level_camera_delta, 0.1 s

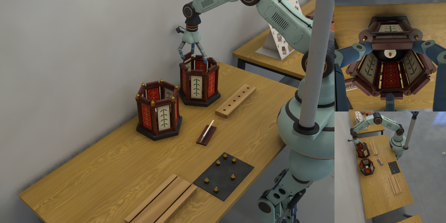R 84 842 1638, -4 100 6, 96 2 29, 105, tips 0 -39 146, 37 24 147, -85 49 136. Base. Camera 1069, -3 59 81, 100 4 0

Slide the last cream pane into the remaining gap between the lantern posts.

R500502500500500500485t500504499i497496499m500500500 B500500500
